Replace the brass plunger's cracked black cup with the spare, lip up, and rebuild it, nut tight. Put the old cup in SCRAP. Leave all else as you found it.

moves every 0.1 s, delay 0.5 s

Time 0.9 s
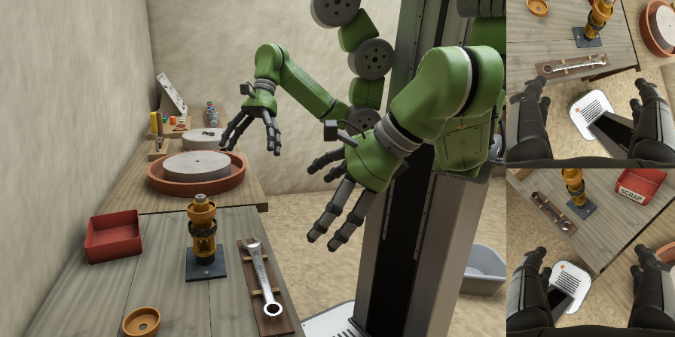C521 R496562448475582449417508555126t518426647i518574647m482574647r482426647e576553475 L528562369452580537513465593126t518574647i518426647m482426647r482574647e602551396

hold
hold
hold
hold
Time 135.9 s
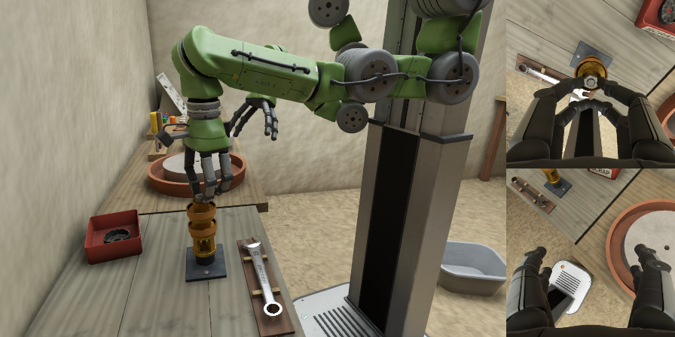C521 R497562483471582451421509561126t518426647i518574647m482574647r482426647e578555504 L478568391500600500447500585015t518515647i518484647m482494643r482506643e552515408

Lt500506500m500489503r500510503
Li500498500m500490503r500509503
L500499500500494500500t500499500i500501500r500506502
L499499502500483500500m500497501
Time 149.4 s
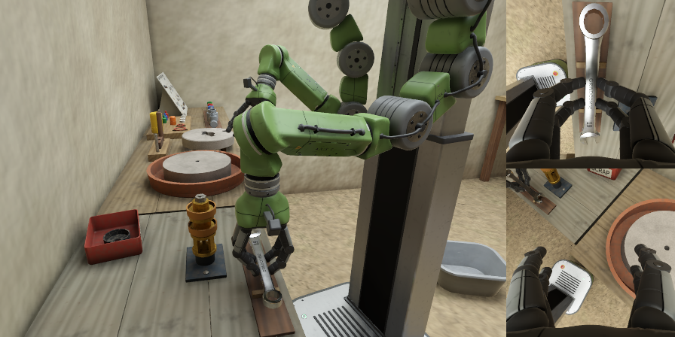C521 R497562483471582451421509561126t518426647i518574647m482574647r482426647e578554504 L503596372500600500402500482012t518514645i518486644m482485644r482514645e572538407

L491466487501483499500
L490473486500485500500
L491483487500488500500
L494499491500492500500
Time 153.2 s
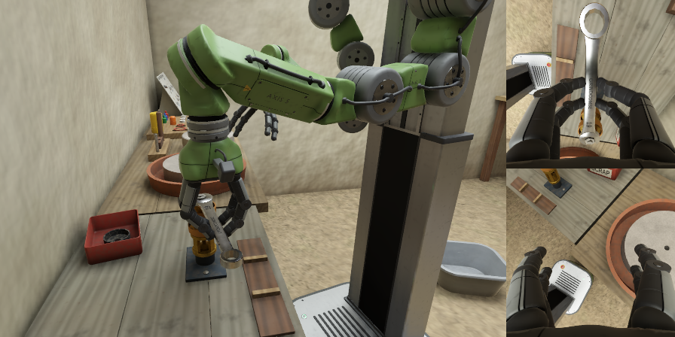C521 R497562483471582451421509561126t518426647i518574647m482574647r482426647e578554504 L483570361502600501405502467012t518514645i518486645m482485645r482514644e551522396

L481498502500518500500
L480498504499518500500
L479498505499518500500
L480499507500519500500t500471483i500545466m500543470
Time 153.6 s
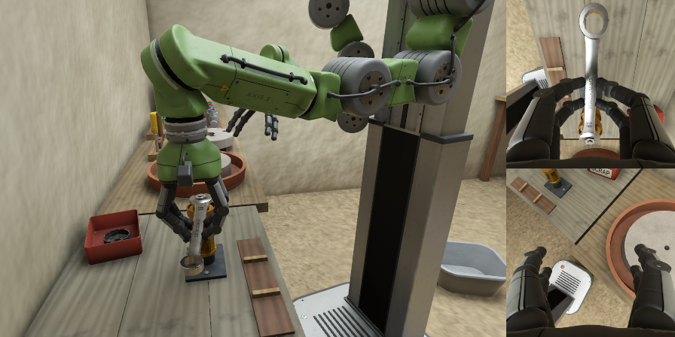C521 R497562483471582451421509561126t518426647i518574647m482574647r482426647e578554504 L476569360503600501400503494012t518514644i518486645m482485645r482514644e544518393

L481498508500519500500
L481498510499518500500e485486502
L481498511499518500500
L482498513500519500500m500544469r500459472
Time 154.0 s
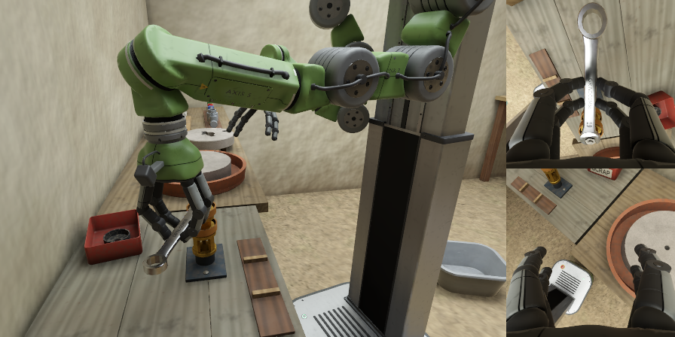C521 R498562483471582451421509561126t518426647i518574647m482574647r482426647e578554504 L469570360504600499402504519012t518514644i518485645m482485645r482514644e537514392

L482498514500519500500e487496505
L482498516499518500500e488498506
L483498517499518500500e489495507
L486498518499519500500e490493508
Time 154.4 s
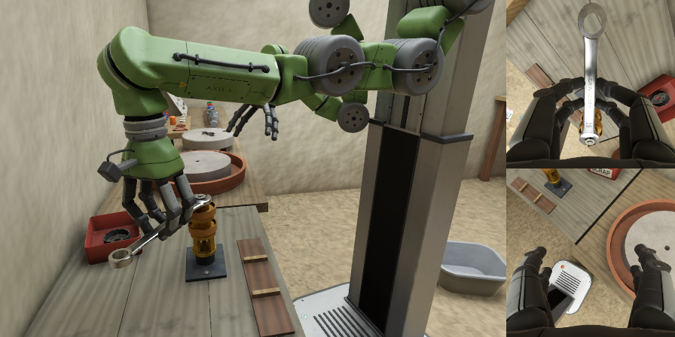C521 R497562483471582451421509561126t518426647i518574647m482574647r482426647e578554504 L462570362504600498409505541012t518513644i518485645m482485645r482513644e531509392

Re500499500 L487498519500519500500e491498508
Re500498500 L488498520500518500500e492503509
L489499520499517500500t500473484r500461472
L491498519499515500500t500472483i500546468r500460471
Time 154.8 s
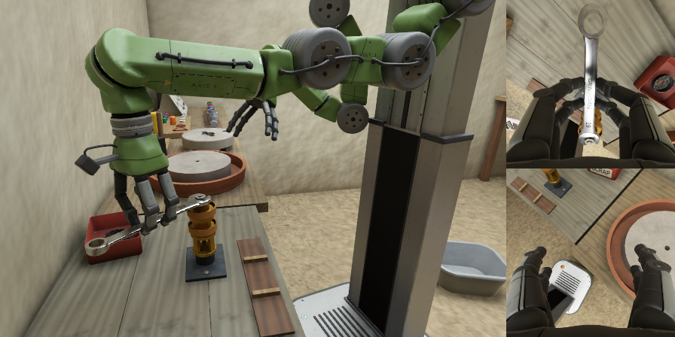C521 R497562483471582451421509561126t518426647i518574647m482574647r482426647e578555504 L455570367505600496425506566012t518513644i518485645m482484645r482513644e526507394

L493498518500512500500
hold
hold
L498498508500501501500
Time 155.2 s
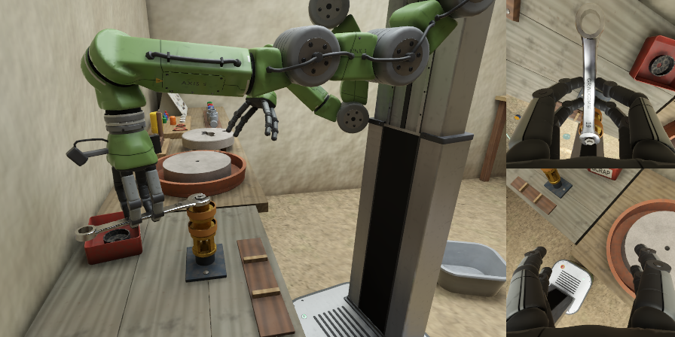C521 R497562482471582451421509561126t518426647i518574647m482574647r482426647e578554504 L450570372504600495445507583012t519512644i518484645m482484645r482512644e522506396

hold
L499498507
hold
L499498507
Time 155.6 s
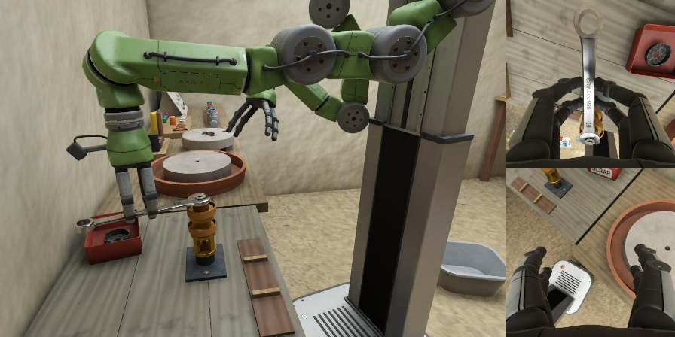C521 R497562482471582451421509561126t518426647i518574647m482574647r482426647e578554504 L448570375504600493457508590012t519511644i518483646m482483646r482512644e521505399

L498498510500504500500
L497498512500507500500
L498498512500505500500
hold
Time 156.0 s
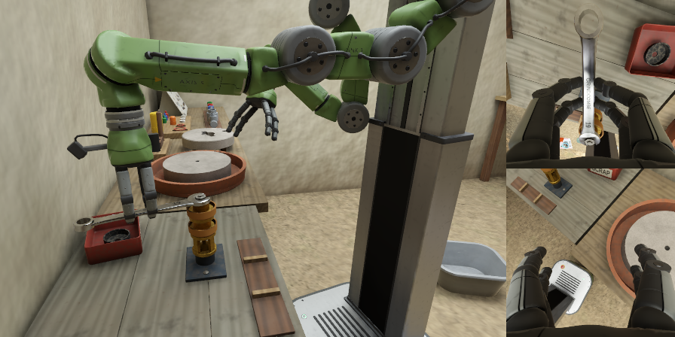C521 R497562483471582451421509561126t518426647i518574647m482574647r482426647e578554504 L448570376503600493457508590012t519511644i518483646m482483646r482511644e521505399

hold
hold
L498498511501505500500
L497498515501509500500
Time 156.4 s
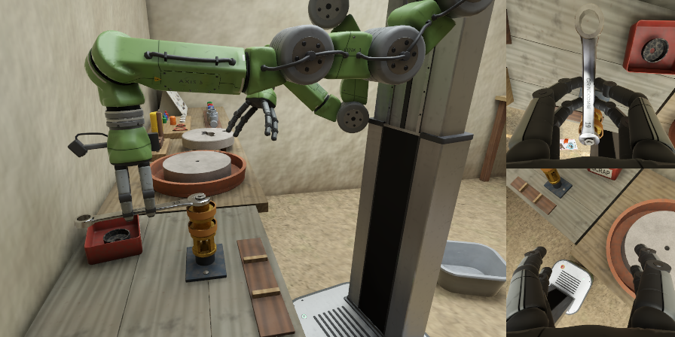C521 R497562483471582451421509561126t518426647i518574647m482574647r482426647e578554504 L447570378503600492464508593012t519511644i518483646m482483646r482511644e521505400

L497498515500507500500
hold
hold
hold
L499498512501504501500
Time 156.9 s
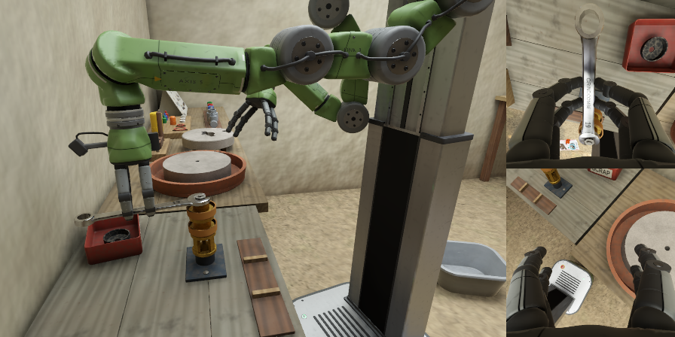C521 R497562482471582451421509561126t518426647i518574647m482574647r482426647e578554504 L447570378503600492466509594012t519511644i518483646m482483646r482511644e521505401

L499498514501506501500
L499498514501505500500
hold
Li500549466
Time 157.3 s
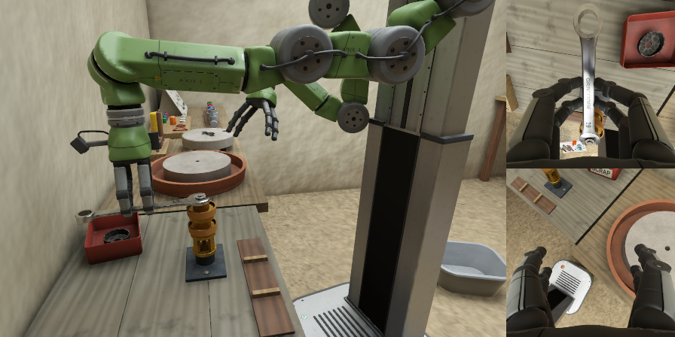C521 R497562482471582451421509561126t518426647i518574647m482574647r482426647e578554504 L447570380503600491472509595012t519511644i518483646m482483646r482511644e521505402

L499498512
L499498511
L500498506502498501500
L501498502503496501500
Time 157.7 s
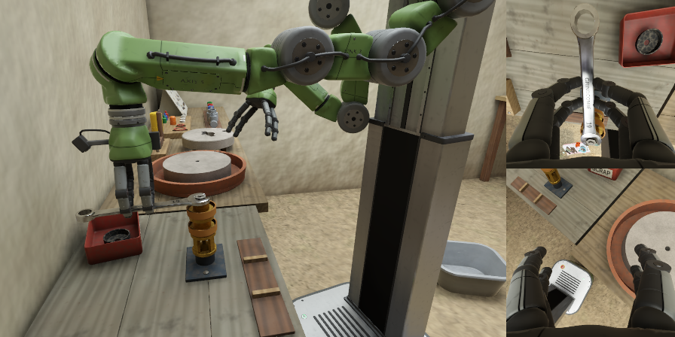C521 R497562482471582451421509561126t518426647i518574647m482574647r482426647e578554504 L447570380502600491476509597012t519509643i518481646m482482646r482511644e521505402

L502498498504495501500
L503498495504494501500
L503499496
L502499498t500473482i500546468m500545468
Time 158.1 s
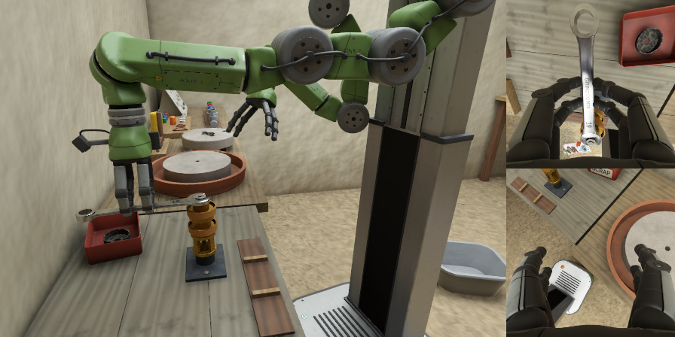C521 R497562482471582451421509561126t518426647i518574647m482574647r482426647e578554504 L447570380502600491477509597012t519509643i518481647m482482646r482511644e521505402

hold
hold
hold
hold
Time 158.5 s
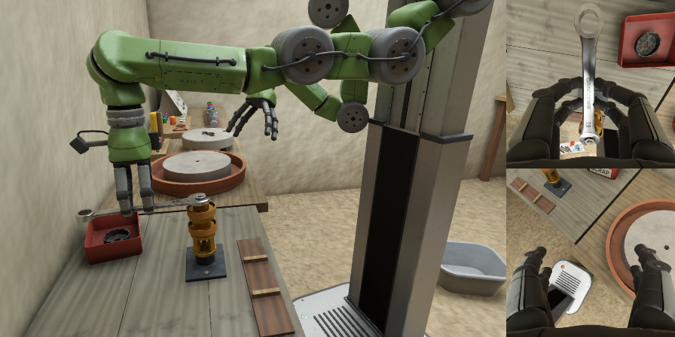C521 R497562483471582451421509561126t518426647i518574647m482574647r482426647e578554504 L447570379501600495470505595012t519511644i518483646m482483646r482511644e521505400

L502499500
L503499499
hold
hold
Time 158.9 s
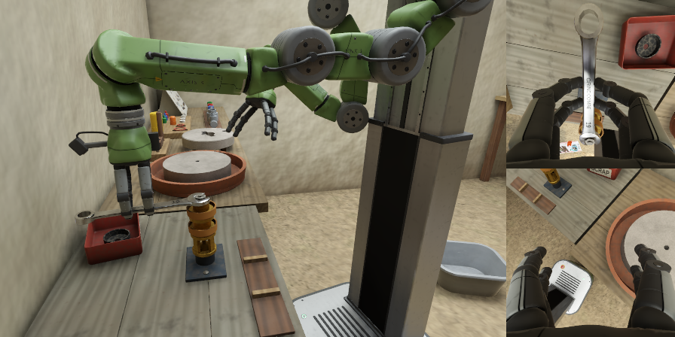C521 R497562483471582451421509561126t518426647i518574647m482574647r482426647e578554504 L447570379501600496469504595012t519511644i518483646m482483646r482512644e522506400

hold
L502498501500501500500
L502498502500502500500
hold
L502499501
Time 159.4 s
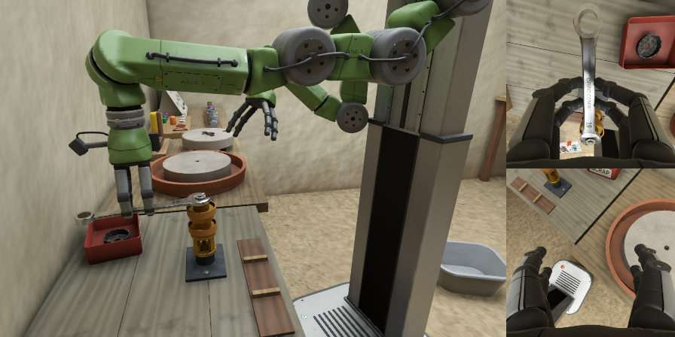C521 R497562483471582451421509561126t518426647i518574647m482574647r482426647e578554504 L447570378501600496468504595012t519511644i518483646m482483645r482512644e522506399

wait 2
L502499500
L501499499
L499499498m500544470r500460471
L497498497
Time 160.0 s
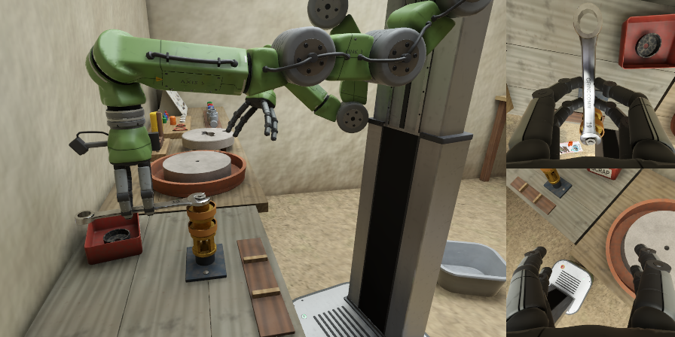C521 R497562483471582451421509561126t518426647i518574647m482574647r482426647e578554504 L447570379501600496470505595012t519511643i518483646m482483645r482512644e522506400

L495498496
L495499496
L496498497
L496498497
L496498497
Re499499500 L496498496e493497497
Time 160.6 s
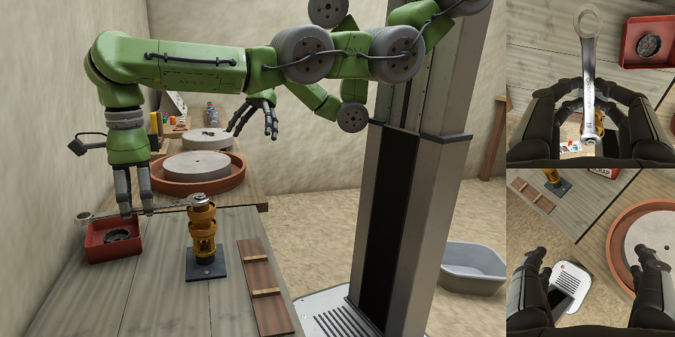C521 R497562483471582451421509561126t518426647i518574647m482574647r482426647e578554504 L446570378501600496470504595012t519511643i518483646m482483645r482512644e521505399

L496498496e494498497
L498499498e496498498
Re499500501 Le498499499
hold
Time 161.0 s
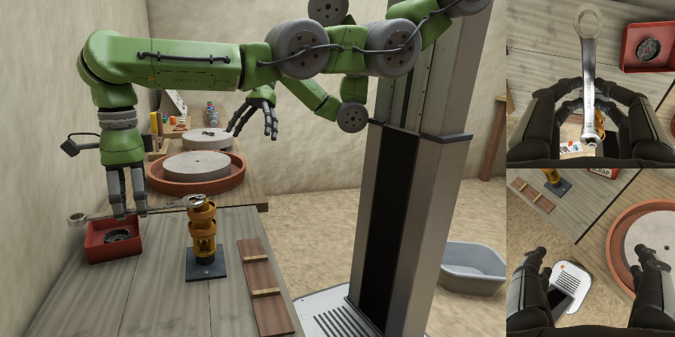C521 R497562483471582451421509561126t518426647i518574647m482574647r482426647e578554504 L445570377501600496470505595012t519511643i518483646m482483645r482512644e518503398

Li500545469r500460470
hold
hold
hold
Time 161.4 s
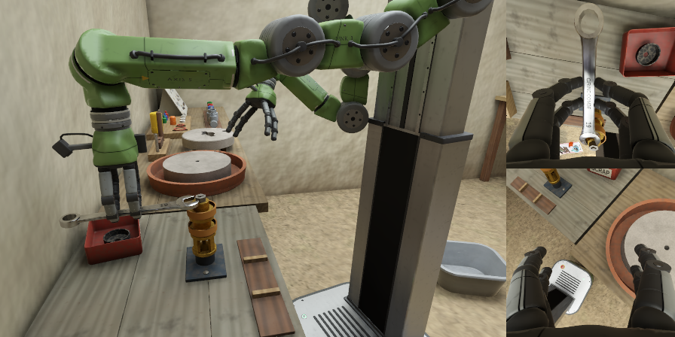C521 R497562483471582451421509561126t518426647i518574647m482574647r482426647e578554504 L442570375501600496470504595012t519511643i518483646m482483645r482512644e516502397

L501498501
hold
hold
hold
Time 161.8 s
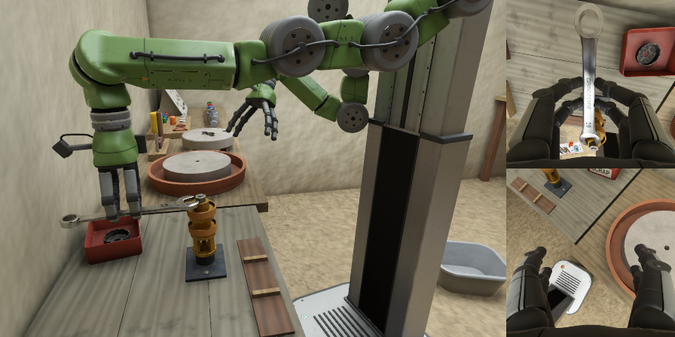C521 R497562483471582451421509561126t518426647i518574647m482574647r482426647e578554504 L442570376501600496470504595012t519511643i518483646m482483645r482512644e516502397

L503490500500498500500
L507481500500495500500
L520476499500490500500
L535479499500484499500
L546487498500478499500
L551496497500473499500
L552506497501471499500t500472481
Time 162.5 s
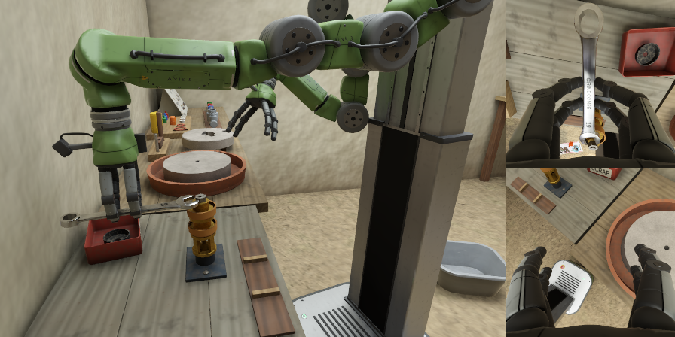C521 R497562483471582451421509561126t518426647i518574647m482574647r482426647e578554504 L442568376501600496469504595012t519511643i518483646m482483645r482512644e517502397

L551512497501471499500
L550518497500471498500
L548521497500471498500
L546525497500471499500
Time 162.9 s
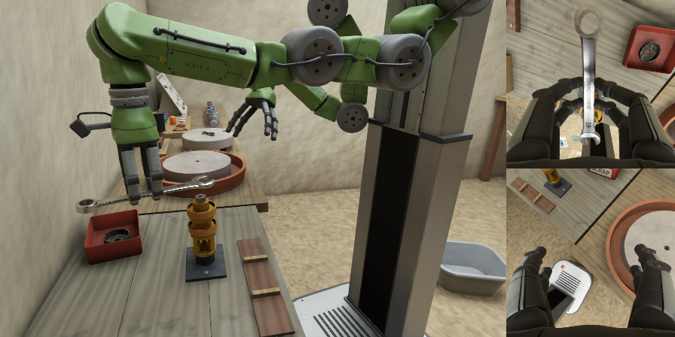C521 R497562483471582451421509561126t518426647i518574647m482574647r482426647e578554504 L454560375502600496450504586012t519511643i518483646m482483645r482512644e527507398

L543528498500471499500
L540533498501471499500
L537537498501472499500
L531542498500473499500
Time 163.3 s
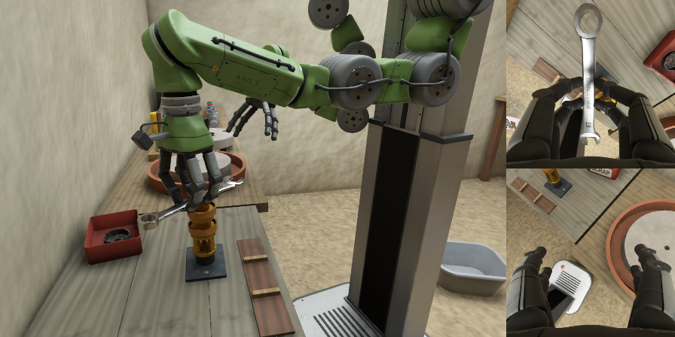C521 R497562483471582451421509561126t518426647i518574647m482574647r482426647e578554504 L475565374503600497419504559012t519511643i518483646m482483645r482512644e544518400

L524544499500475499500
L515541500500481499500
L509536500500489500500t500478487i500536479m500536479r500467479
L504526501500495500500t500492496i500514495m500514495r500488495
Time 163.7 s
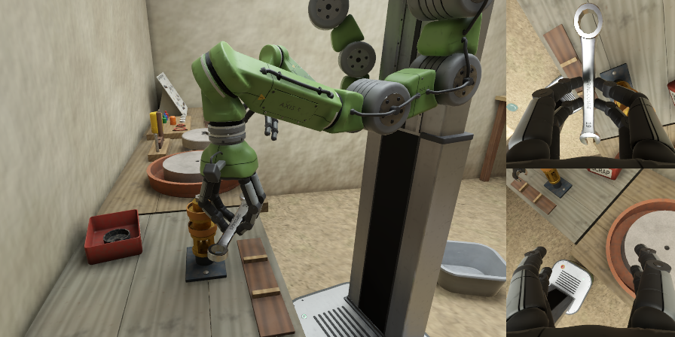C521 R497562483471582451421509561126t518426647i518574647m482574647r482426647e578554504 L493576373504600499402504521012t519511643i518483646m482483645r482512644e560530403

L501516501t500501500i500500501m500500501r500500501
L500507501t500501500i500499500m500499500r500501500
Lt500501500i500498500m500499500r500501500
Lt500501500m500499499r500501499
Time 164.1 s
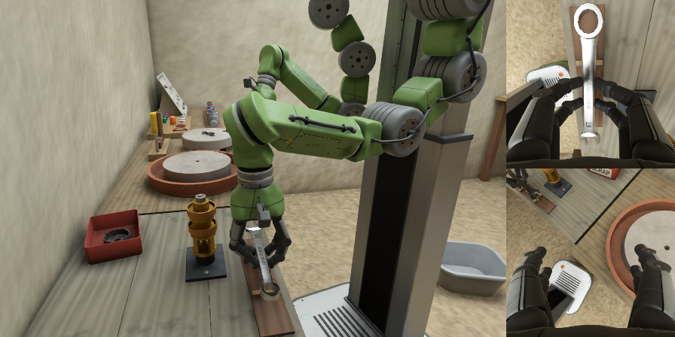C521 R497562483471582451421509561126t518426647i518574647m482574647r482426647e578554504 L503594372505600501401505486012t519511643i518483646m482483645r482512644e568541405

Lt500502499i500498499m500499499r500502499
Lm500499499
L501499500t500501500r500501500
Li500499500r500502501
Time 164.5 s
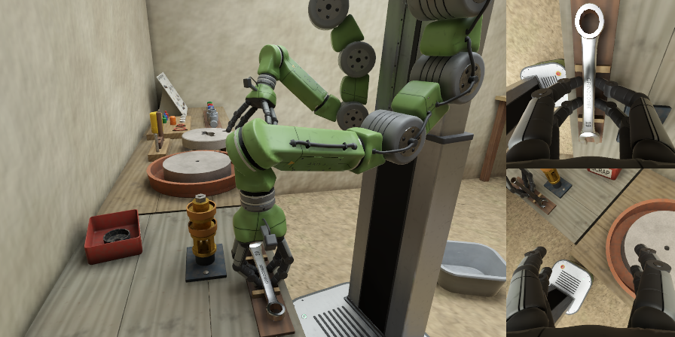C521 R497562483471582451421509561126t518426647i518574647m482574647r482426647e578554504 L503602372505600501402505482016t519513644i518481647m482481647r482514645e569545405

L500499500t500503503m500499501r500504502
Lt500505503r500505502
Lt500505502i500499501m500499501
L501499500t500504501r500503501
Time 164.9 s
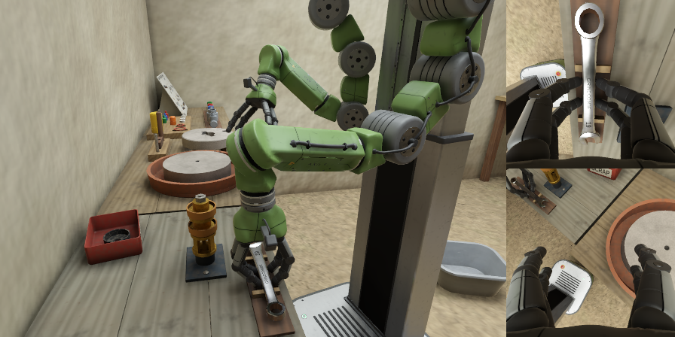C521 R497562483471582451421509561126t518426647i518574647m482574647r482426647e578554504 L503603372505600501402505482020t519515643i518479646m482480646r482516644e569545405

Lm500499500
L501495500t500506500i500495500m500495500r500506500
L501488501t500511500i500490500m500489500r500512500
L501477501i500490500
L501466501
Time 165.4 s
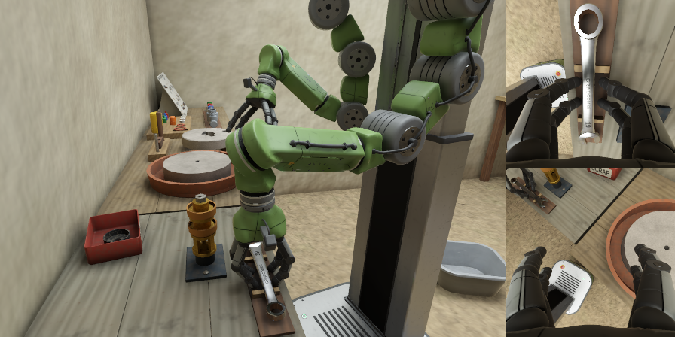C521 R497562483471582451421509561126t518426647i518574647m482574647r482426647e578554504 L503603372505600501402505482025t519520646i518478646m482478646r482520646e569545405

L501460500
L501458500
L501464500
L500473501
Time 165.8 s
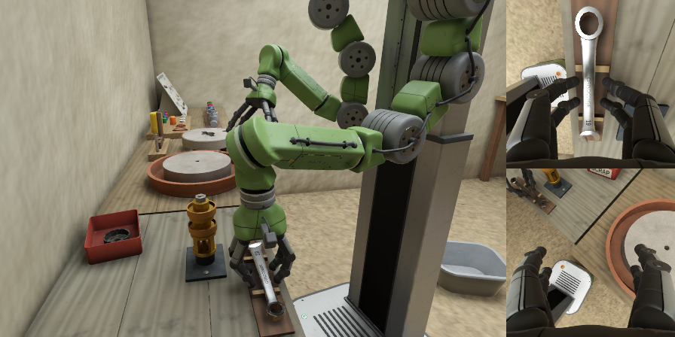C521 R497562483471582451421509561126t518426647i518574647m482574647r482426647e578554504 L503601372505600501402505482033t519524646i518476647m482476647r482524646e569544405

L500484500
L500493500500500500500
L501498500
hold
